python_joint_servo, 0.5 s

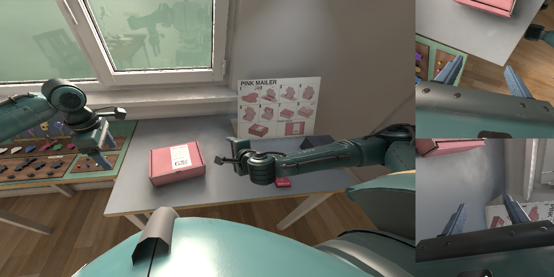R joints 62 59 -97 136 0 -77 3, 438 -199 138, 83 0 -56, 56 1 83, 70. L joints 81 45 -79 99 84 -95 -36, 478 209 189, 1 0 -100, -100 -1 -1, 80. Torso joints 407. Base. Head -15 45. Camera 108 -21 558, 68 -18 -71, -26 -97 0
right.servo_j([1.090, 1.037, -1.699, 2.382, 0.007, -1.342, 0.053])
right.gripper.move(0.070)
left.servo_j([1.420, 0.790, -1.387, 1.727, 1.471, -1.660, -0.634])
left.gripper.move(0.080)
torso.move(0.407)
base.move(0.000, 0.000, 0.000)
head.move(-0.261, 0.783)

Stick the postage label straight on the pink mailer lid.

finish()
